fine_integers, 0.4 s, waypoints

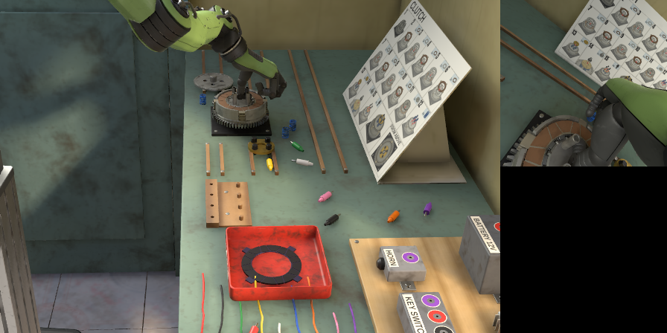R 364 -573 58, -2 -5 -100, 9 -99 5, 25, tips 17 18 107, 17 72 108, 6 43 74, -10 40 66. Base. Camera -1153 -595 814, 85 2 -53, 5 -100 3
36416,-57334,5781,30894,1379,-288,2474,1743,1806,10713,1663,7220,10777,625,4341,7404,-986,4047,6613,0,0,0

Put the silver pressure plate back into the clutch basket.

36363,-57475,11068,30225,1194,-453,2183,1689,2061,10659,1661,7214,10782,627,4378,7353,-985,4052,6567,-20,0,-3
